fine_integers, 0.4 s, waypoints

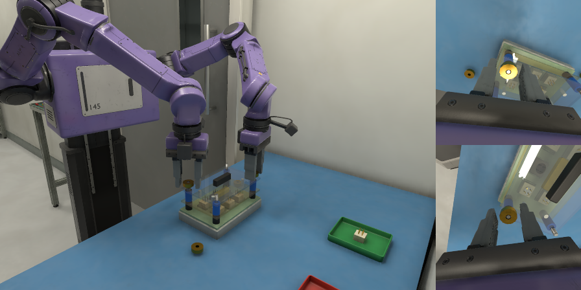R 502 17 110, 0 0 -100, 72 69 0, 39. L 569 186 110, 0 0 -100, 33 -94 0, 39. Base. Camera 1048 -372 457, -70 62 -35, 66 75 1
50175,1701,11039,12368,28874,-54,3876,56856,18551,11037,-30944,-5331,29,3896,0,0,0

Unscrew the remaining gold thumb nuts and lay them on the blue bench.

50197,1707,11029,5125,30970,-65,0,56854,18579,11032,-28801,-12570,28,0,-2,0,3
